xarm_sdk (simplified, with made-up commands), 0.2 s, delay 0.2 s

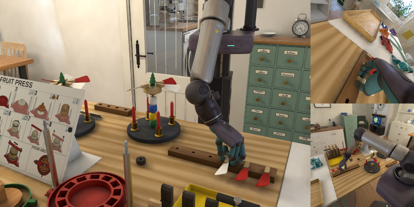R 629 138 37, -1 -5 -100, 18 98 -5, 18, tips 15 30 124, 23 62 125, 6 64 125, -10 40 66, -21 39 60. Base. Camera 1442 182 537, -88 -31 -36, -32 95 -3
arm.set_servo_cartesian([629.2, 137.7, 36.6, -176.9, -0.3, 169.7])
arm.set_gripper_position(156)
arm.move_thumb(15.3, 30.2, 123.8)
arm.move_index(23.3, 62.0, 124.6)
arm.move_middle(6.1, 63.8, 124.7)
arm.move_ring(-9.9, 40.0, 66.5)
arm.move_little(-21.4, 38.7, 59.9)
base.move(0.0, 0.0, 0.0)

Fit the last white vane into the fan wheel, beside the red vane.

arm.set_servo_cartesian([629.3, 136.6, 34.7, -176.7, -0.3, 169.6])
arm.set_gripper_position(48)
arm.move_thumb(14.9, 34.9, 124.6)
arm.move_index(23.5, 55.8, 125.4)
arm.move_middle(6.1, 56.2, 125.4)
arm.move_ring(-9.9, 40.1, 66.7)
arm.move_little(-21.4, 38.7, 59.6)
base.move(0.0, -0.1, 0.0)
